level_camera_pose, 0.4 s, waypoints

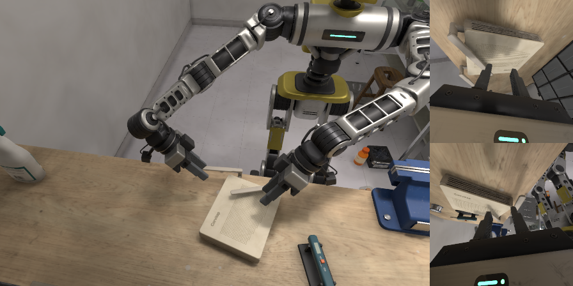R -45 596 433, 64 76 -11, -15 26 96, 40. L 123 590 351, -56 81 -15, -27 -36 -90, 40. Camera 675, -1 74 67, 100 2 0
R489649358564576489485526596040 L531647338444581485473464410040

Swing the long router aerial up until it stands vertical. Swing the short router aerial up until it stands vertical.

R488649366574567495503504600040 L524648346445583488513494401040
